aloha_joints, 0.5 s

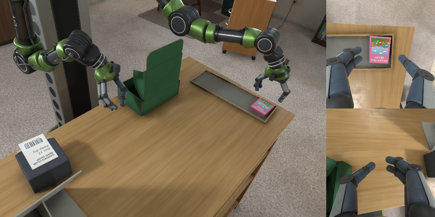R joints -10 -15 143 24 -86 89, 462 -148 109, 67 -16 -73, -2 -98 20, 23, tips 0 -21 145, 12 19 146, -12 20 146. L joints 9 51 52 -2 -62 164, 805 366 95, 1 21 -98, 100 -6 0, 83, tips 0 51 146, 12 -50 147, -12 -50 146. Torso joints 578. Base. Camera 1005 -579 746, -45 57 -68, 73 68 9
[0.156, 0.890, 0.911, -0.026, -1.074, 2.857, 0.66, 0.000, 0.051, 0.146, 0.012, -0.050, 0.147, -0.012, -0.050, 0.146, -0.173, -0.268, 2.491, 0.419, -1.506, 1.552, 0.18, 0.000, -0.021, 0.145, 0.012, 0.019, 0.146, -0.012, 0.020, 0.146, 0.578, 0.000, 0.000, 0.000]

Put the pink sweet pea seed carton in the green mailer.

[0.156, 0.894, 0.917, -0.026, -1.083, 2.856, 0.66, 0.000, 0.051, 0.146, 0.012, -0.050, 0.147, -0.012, -0.050, 0.146, -0.173, -0.260, 2.500, 0.419, -1.521, 1.559, 0.19, 0.000, -0.021, 0.146, 0.012, 0.020, 0.146, -0.012, 0.020, 0.146, 0.567, 0.000, 0.000, 0.000]
